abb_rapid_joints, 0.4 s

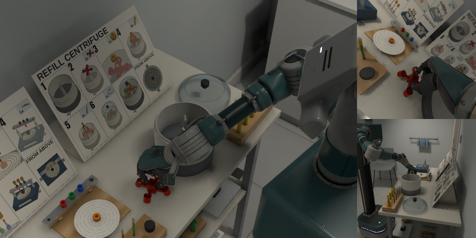R joints 68 33 -102 107 28 -57 72, 495 20 66, 0 0 -100, 91 41 0, 9, tips 15 30 124, 16 63 125, 6 44 71, -10 40 63, -21 40 56. Torso joints 753. Base. Camera -114 509 1169, 49 -47 -74, -68 -73 1
MoveAbsJ [68.2,32.8,-101.9,107.2,28.1,-56.8,71.7], vmax, fine, tool0;
g_MoveTo 8.7;
Set_thumb [14.6,29.6,124.1];
Set_index [16.3,63.1,125.0];
Set_middle [6.4,43.6,70.8];
Set_ring [-9.8,40.0,62.6];
Set_little [-20.9,39.5,56.1];
Set_torso [753.1];
Set_base [0.0,0.0,0.0];

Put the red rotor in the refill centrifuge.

MoveAbsJ [78.4,36.5,-98.0,115.6,40.8,-63.0,67.8], vmax, fine, tool0;
g_MoveTo 0.0;
Set_thumb [16.4,45.7,119.2];
Set_index [18.3,47.4,119.5];
Set_middle [6.5,43.7,66.3];
Set_ring [-9.8,40.0,59.0];
Set_little [-20.8,39.8,52.9];
Set_base [0.0,-0.2,0.0];
